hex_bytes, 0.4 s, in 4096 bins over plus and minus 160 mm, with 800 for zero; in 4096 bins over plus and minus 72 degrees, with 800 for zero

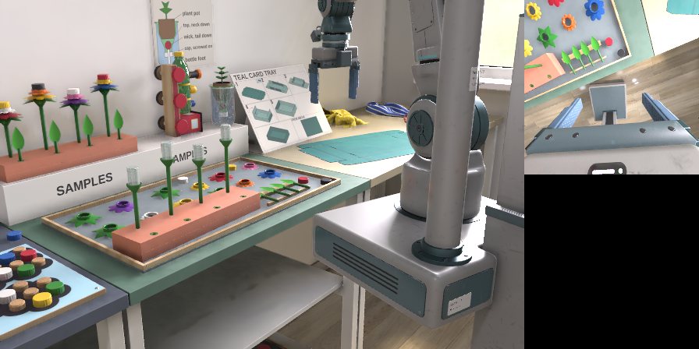R 177 217 1345, 0 100 0, 85 0 52, 110. Base. Camera 1267, 0 30 95, 100 1 0

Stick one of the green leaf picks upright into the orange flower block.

80580A8008008008000008048008FD
